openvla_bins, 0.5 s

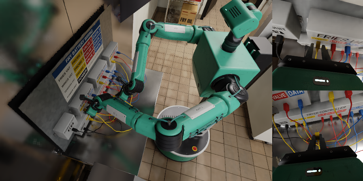R -131 42 1039, -63 33 70, 28 -75 60, 14. L -296 119 943, -63 32 71, 28 -76 59, 28. Base. Camera 1043, 5 -61 -79

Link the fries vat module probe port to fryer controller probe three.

128 128 128 128 128 128 0 173 136 106 128 128 128 64 128 128 128
